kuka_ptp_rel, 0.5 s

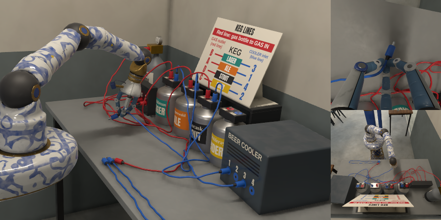R joints -49 67 -40 58 50 80 -57, 518 347 864, -26 12 -96, 40 92 1, 2, tips 0 -11 147, 8 7 145, -3 3 147. Torso joints 544. Base. Camera -122 -1206 1478, 45 83 -33, 89 -46 6

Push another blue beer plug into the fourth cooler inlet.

PTP_REL {A1 0.61, A2 -2.72, A3 -0.60, A4 1.75, A5 3.46, A6 3.68, A7 5.10}
GRIP(0.0)
SET_torso({t1 -0.9})
